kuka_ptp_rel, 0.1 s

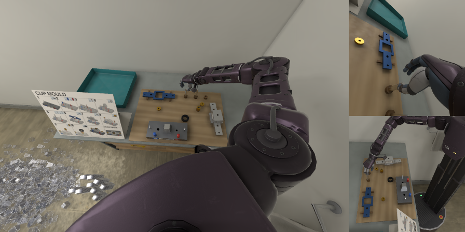R joints 69 63 -105 81 71 -13 10, 532 -340 138, 10 -4 -99, 93 36 8, 34, tips 13 16 104, 20 63 105, 5 63 105, -8 34 56, -18 33 50. Torso joints 879. Base. Head -28 62. Camera 108 -34 721, 41 -22 -88, -47 -88 0

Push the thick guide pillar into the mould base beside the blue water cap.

PTP_REL {A1 -0.78, A2 -1.21, A3 1.53, A4 -3.40, A5 7.53, A6 -2.15, A7 -6.94}
GRIP(33.7)
